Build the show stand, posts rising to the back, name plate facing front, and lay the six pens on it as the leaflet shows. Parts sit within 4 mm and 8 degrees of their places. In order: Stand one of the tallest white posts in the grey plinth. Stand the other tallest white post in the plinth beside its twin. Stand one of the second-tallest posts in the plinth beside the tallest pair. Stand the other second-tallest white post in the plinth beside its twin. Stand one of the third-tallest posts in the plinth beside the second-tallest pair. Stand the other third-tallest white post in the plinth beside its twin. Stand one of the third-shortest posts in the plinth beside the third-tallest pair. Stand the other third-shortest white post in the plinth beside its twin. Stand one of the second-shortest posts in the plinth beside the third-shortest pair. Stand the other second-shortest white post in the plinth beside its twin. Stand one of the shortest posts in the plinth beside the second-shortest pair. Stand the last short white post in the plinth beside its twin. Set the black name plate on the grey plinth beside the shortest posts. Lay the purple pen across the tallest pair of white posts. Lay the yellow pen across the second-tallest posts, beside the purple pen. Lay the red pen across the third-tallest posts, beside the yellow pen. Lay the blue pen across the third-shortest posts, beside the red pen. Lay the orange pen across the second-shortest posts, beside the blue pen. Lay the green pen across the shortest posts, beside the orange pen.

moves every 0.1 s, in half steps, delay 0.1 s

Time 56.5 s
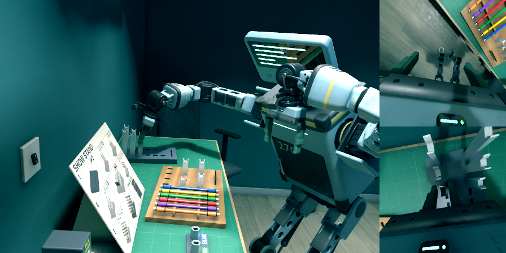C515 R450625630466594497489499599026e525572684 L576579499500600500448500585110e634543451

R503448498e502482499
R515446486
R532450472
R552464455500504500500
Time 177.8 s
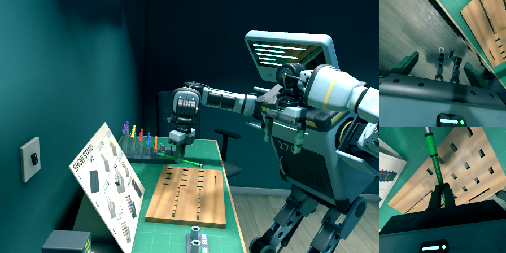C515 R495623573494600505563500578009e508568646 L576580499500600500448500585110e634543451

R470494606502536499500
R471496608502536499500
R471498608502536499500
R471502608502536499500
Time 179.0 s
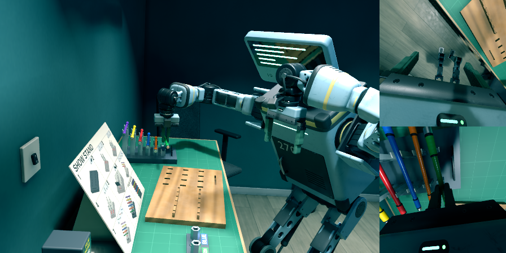C515 R479628637500600509599499514009e531577690 L576579499500600500448500585110e634543451

R492532530
R495520512
R499508503
hold
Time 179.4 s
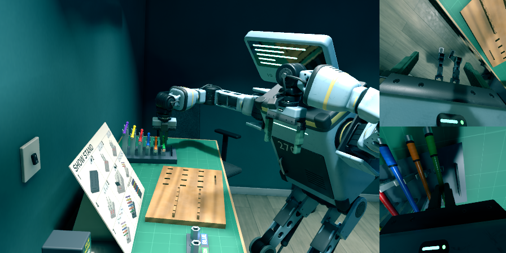C515 R477634643500599510600499510009e532578691 L576579499500600500448500585110e634543451

R500500500
R500500500
R499510498497500499500
R501522497
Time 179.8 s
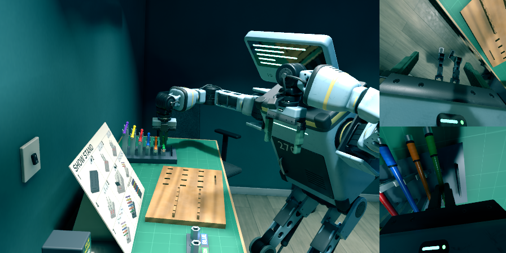C515 R477635643500600509600499510009e532578691 L576579499500600500448500585110e634543451

R500524500
R500518500
R500512500
R500510500
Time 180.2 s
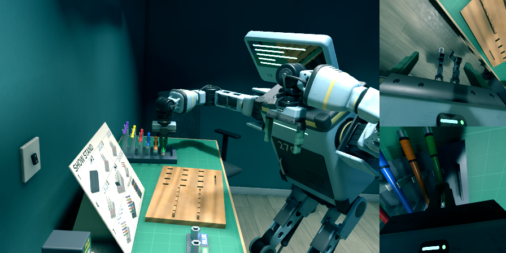C515 R477639643500600509600499510009e532578691 L576579499500600500448500585110e634543451

hold
hold
R500502500500500500512
hold
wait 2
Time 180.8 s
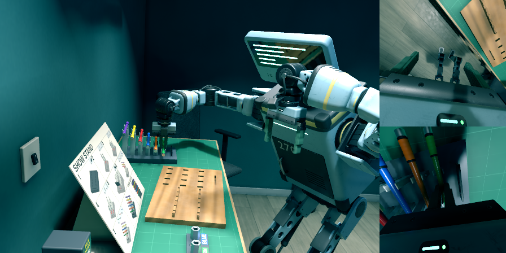C515 R477640643500600509600499510009e532578691 L576579499500600500448500585110e634543451

hold
hold
hold
R500498500
hold
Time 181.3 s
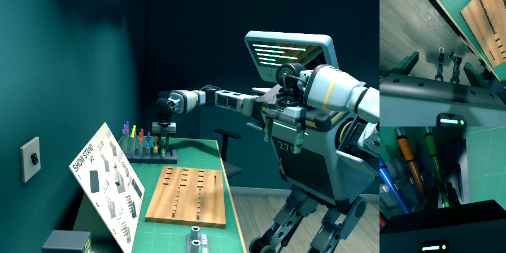C515 R477640643500600509600499510021e532578691 L576579499500600500448500585110e634543451

hold
hold
R500484500
R500468500
R500448500
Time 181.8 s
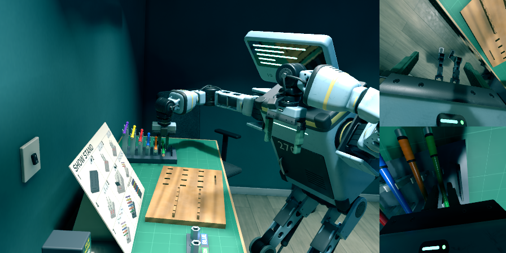C515 R477637643500600509600499510021e532578691 L576579499500600500448500585110e634543451

R502436496e500484500
R505426476e489478490 Le503496501
R509426453500500500540
R511428436500500500540
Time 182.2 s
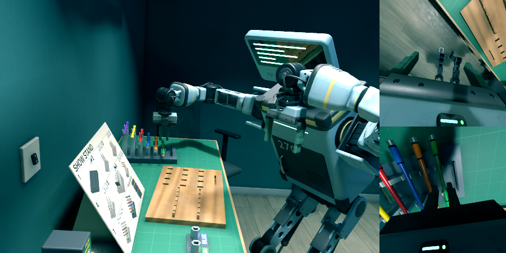C515 R478623640500600509600500510022e530574689 L576580499500600500448500585110e634543451

R513432427499500498540
R513436425499500498536
R513440425
R512448430
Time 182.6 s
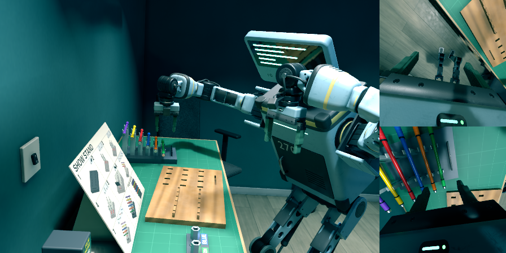C515 R480609624500600508600499509079e523569680 L576579499500600500448500585110e634543451

R511454440
R509466453e484472465
R506476466e489476474
R503488482e494490485
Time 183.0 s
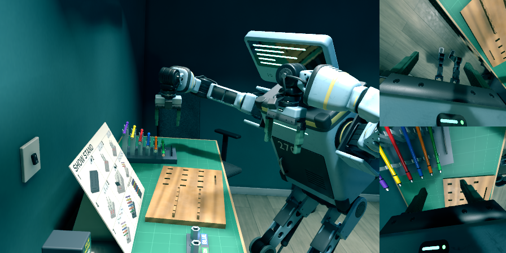C515 R482600612500600509600499509080e519564672 L576580498500600500448500585110e634543451

R501496495
hold
hold
hold
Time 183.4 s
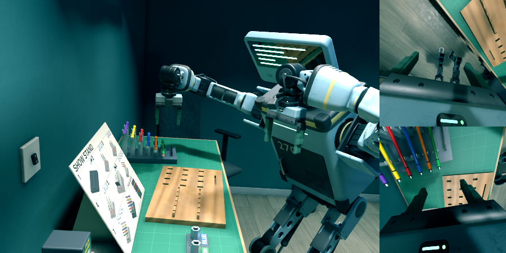C515 R483599611500600509600499509080e518564671 L576579499500600500448500585110e634543451

hold
hold
hold
hold
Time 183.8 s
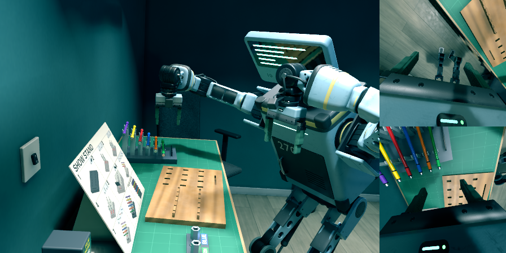C515 R482599611500600509600499509080e518564671 L576579499500600500448500585110e634543451

hold
hold
hold
hold
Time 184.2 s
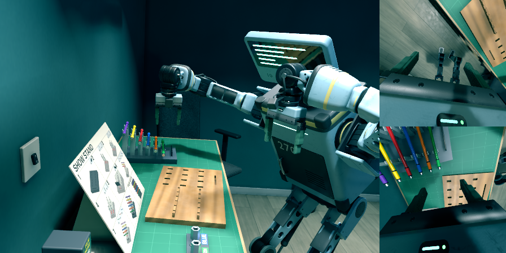C515 R483599611500600509600499509080e518564671 L576579499500600500448500585110e634543451

done
